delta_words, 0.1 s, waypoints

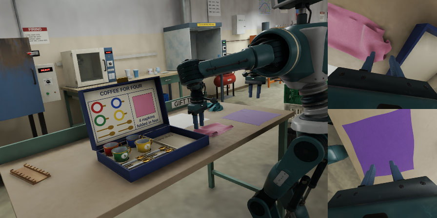R 524 325 1433, -9 99 -6, -61 -1 79, 40. L 143 390 1163, 1 100 2, -66 3 -76, 41. Base. Camera 449, -2 24 97, 100 10 0

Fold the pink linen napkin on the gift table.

R left 38 down 10 near 34 tipaway 1 ccw 1 L right 2 up 5 near 7 ccw 16 tipright 1 close 1 B500500500
